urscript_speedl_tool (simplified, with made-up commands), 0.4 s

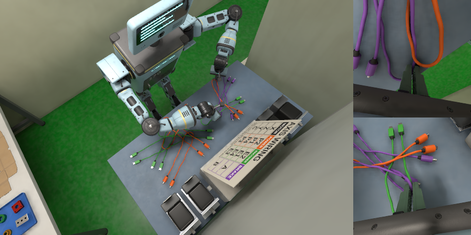R 194 1137 568, 50 82 28, 50 -1 -87, 5. L 222 1180 880, 4 99 13, -96 0 28, 5. Base. Camera 1198, -6 90 43, 100 7 0

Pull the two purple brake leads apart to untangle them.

right: speedl(in_tool([0.000, 0.000, 0.000, 0.00, 0.00, 0.00]), a=5)
right: rq_move(255)
left: speedl(in_tool([-0.010, -0.005, 0.004, 0.00, 0.00, 0.03]), a=5)
left: rq_move(255)
set_base([0.000, 0.000, 0.000])
